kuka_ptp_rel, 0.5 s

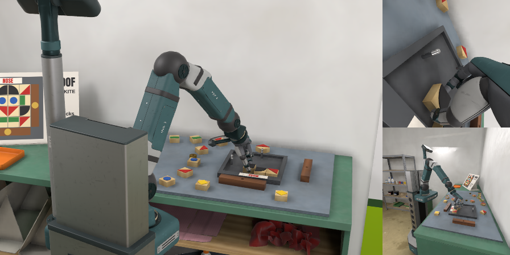R joints 11 18 117 4 -32, 597 -106 42, 9 -34 -93, 97 25 0, 21, tips 15 22 125, 15 72 126, 6 44 63. Torso joints 490. Base. Camera -1081 -833 821, 82 47 -33, 51 -86 2

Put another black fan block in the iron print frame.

PTP_REL {A1 0.46, A2 0.21, A3 0.11, A4 -0.89, A5 -0.60}
GRIP(26.6)
SET_thumb({thumb_x -1.0, thumb_y -16.2, thumb_z 2.0})
SET_index({index_x -1.7, index_y 16.2, index_z 2.1})
